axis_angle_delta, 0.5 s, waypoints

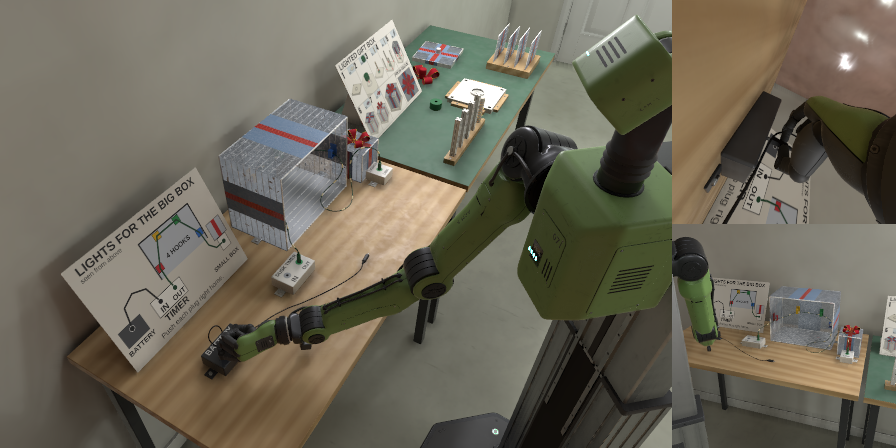R 689 -260 66, 76 -63 -17, 64 76 6, 0, tips 18 35 107, 21 55 109, 7 46 62, -10 44 56. Base. Camera 564 536 1133, -13 -72 -68, -98 19 -1

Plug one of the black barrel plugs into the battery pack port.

position: 0.0 0.0 -0.3; rotation: -0.06 1.00 0.02 0.6; gripper: 0.1; thumb: 0.2 1.6 -0.9; index: 0.1 -1.6 -1.1; middle: 0.0 0.0 0.0; ring: 0.0 0.0 0.0
base: 0.0 0.0 0.0
